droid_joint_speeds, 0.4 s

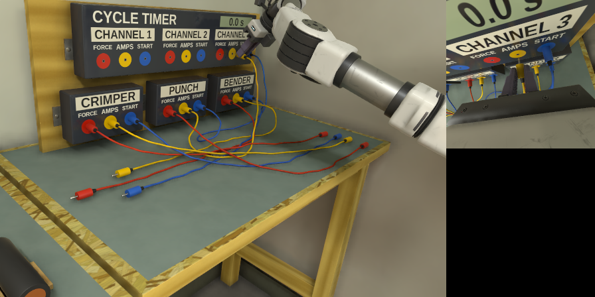R joints 7 107 82 69 111 80 -56, 815 -462 230, 61 -23 -76, -36 -93 -1, 15. Torso joints 627. Base. Camera 474 673 378, 29 -88 -38, -93 -35 9

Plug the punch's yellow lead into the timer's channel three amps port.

[0.07, -0.01, 0.02, -0.17, 0.00, -0.04, 0.10, 1.00, 0.000, 0.000, 0.000, 0.000]
